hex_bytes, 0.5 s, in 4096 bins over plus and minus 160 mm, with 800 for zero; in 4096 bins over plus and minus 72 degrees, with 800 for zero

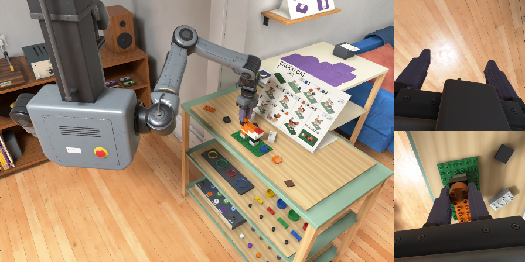R 248 852 1176, 0 100 1, 81 0 58, 30. L -494 1152 1429, 0 100 0, 100 0 -8, 94. Base. Camera 1755, 2 62 78, 100 -2 0

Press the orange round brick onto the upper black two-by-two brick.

8007E986A800800800CCC800800800800800800000800800800
